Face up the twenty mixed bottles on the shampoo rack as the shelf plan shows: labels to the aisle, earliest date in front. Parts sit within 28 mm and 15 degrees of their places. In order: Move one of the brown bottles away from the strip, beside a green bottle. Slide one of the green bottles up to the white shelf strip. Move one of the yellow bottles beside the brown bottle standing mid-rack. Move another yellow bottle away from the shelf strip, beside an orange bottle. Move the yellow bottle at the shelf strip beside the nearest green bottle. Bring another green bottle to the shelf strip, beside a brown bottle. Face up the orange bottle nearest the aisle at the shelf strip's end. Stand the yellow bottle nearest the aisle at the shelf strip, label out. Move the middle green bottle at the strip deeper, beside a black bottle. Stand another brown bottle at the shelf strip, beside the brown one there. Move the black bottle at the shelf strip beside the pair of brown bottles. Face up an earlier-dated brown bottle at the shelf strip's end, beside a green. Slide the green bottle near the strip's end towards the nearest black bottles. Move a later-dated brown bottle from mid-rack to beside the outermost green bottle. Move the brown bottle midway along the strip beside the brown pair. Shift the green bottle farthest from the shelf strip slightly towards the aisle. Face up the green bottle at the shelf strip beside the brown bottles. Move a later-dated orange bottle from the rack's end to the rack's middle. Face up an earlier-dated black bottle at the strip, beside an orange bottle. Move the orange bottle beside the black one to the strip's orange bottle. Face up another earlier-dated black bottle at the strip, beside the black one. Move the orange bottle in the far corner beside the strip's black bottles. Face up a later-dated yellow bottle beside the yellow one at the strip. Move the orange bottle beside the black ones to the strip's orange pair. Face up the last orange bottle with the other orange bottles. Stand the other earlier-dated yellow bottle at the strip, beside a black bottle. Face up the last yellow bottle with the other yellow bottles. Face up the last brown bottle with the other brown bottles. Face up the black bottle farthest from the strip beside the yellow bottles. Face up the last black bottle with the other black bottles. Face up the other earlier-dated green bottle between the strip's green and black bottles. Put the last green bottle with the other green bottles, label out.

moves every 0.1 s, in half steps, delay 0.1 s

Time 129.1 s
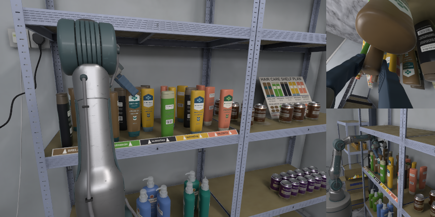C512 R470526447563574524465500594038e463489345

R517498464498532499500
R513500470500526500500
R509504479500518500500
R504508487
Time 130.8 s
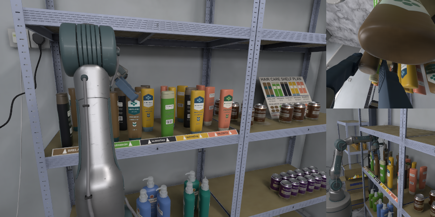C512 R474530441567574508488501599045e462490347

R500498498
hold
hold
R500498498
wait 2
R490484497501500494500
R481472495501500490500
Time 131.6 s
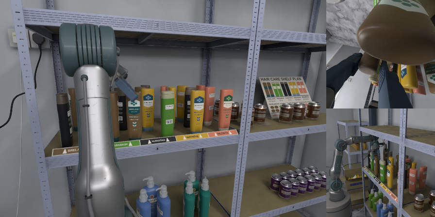C512 R473530441568573508488501599045e462490347

R473464494502500486500
R471462494502500484500
R471458494503500482500
R470458496503500482537
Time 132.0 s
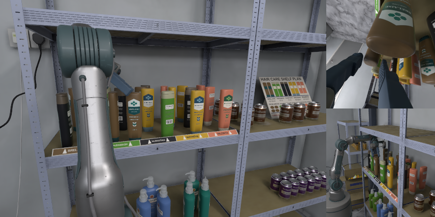C512 R467522440576565509488501599045e458491349

R474464496502500484500
R479470495502502486500
R489480494
hold
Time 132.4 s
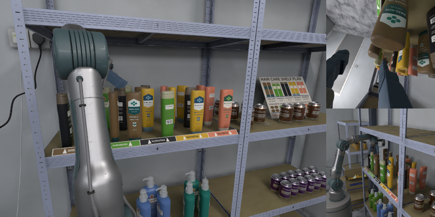C512 R462516439581557509488500599082e455492352

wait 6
R502498498
hold
hold
R502498498 B500498500
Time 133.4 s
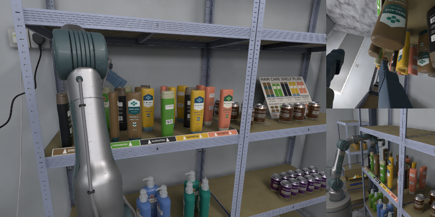C512 R462516439582557509488500599082e455492352

B500492500
B500482500
B500472500
B499463500
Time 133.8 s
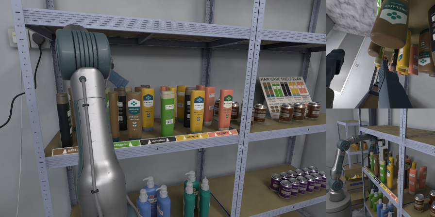C512 R466516441582557509488500599082e461492354

B499455500
B499448500
B499442500
B499436499
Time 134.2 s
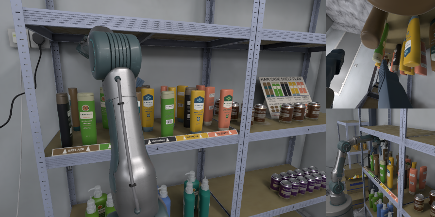C512 R486516446582557509488500599082e482492359

B499432499
B499430500
B499429500
B499428500
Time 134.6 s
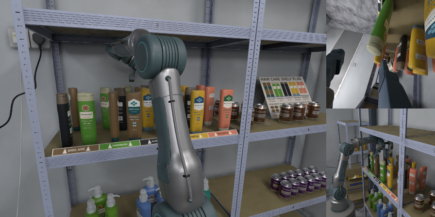C512 R513516454582557509489500599082e510492367

B499430499
B499433499
B499437500
B499442500
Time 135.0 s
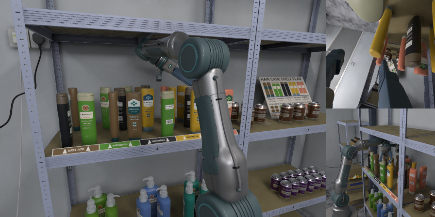C512 R542516462582557509489501599082e537492375

B500449500
B500457500
B500465500
B499474500
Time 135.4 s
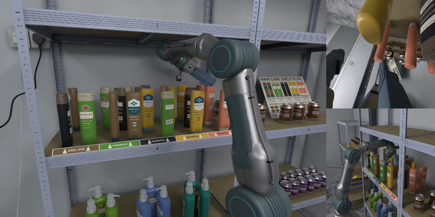C512 R562516468581557509489501599082e555492380

B499484500
B500493500
hold
hold
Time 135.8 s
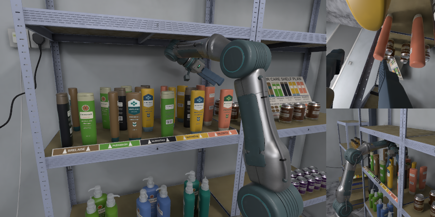C512 R567516469581557509489500599082e560492382

hold
hold
hold
hold
R485498492500492500500
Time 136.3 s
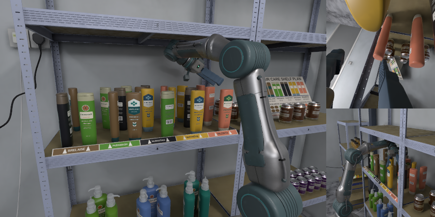C512 R567516469582557509489500599082e560492381

R466498483500482500500
R448498473502472500500
R437498469502466500500
R430498466500464502500
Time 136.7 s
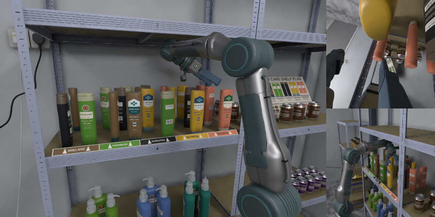C512 R559516466580557521474500597082e561490373

R427498466499462502500
R427498467499462502500
R431498464499460502500
R432498466499460502500
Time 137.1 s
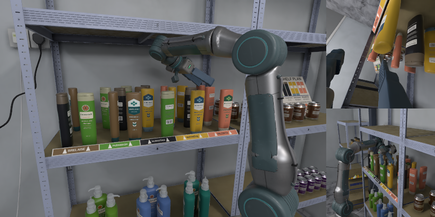C512 R543516459571557542448500586082e565488364

R433498467499460502500
R432498466499462502500
R434498466499462501500
R436498467499460501500
